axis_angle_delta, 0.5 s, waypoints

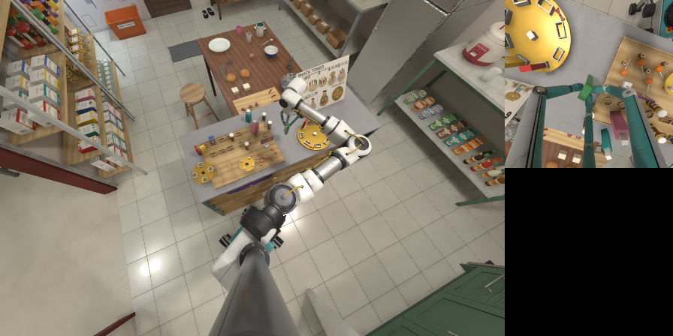R 273 -674 164, -2 -5 -100, 61 79 -5, 11, tips 0 -19 199, 6 5 198, -8 5 197. Base. Head -50 68. Camera 22 -56 1041, 24 -28 -93, -76 -65 0

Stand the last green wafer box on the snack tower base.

position: -7.9 -8.7 -3.6; rotation: -0.30 0.02 -0.95 5.3; gripper: 0.0; thumb: 0.0 1.3 -0.3; index: -0.1 -1.0 -0.2; middle: 0.0 -0.7 -0.1
base: 0.0 0.0 0.0
head: 0.1 0.0
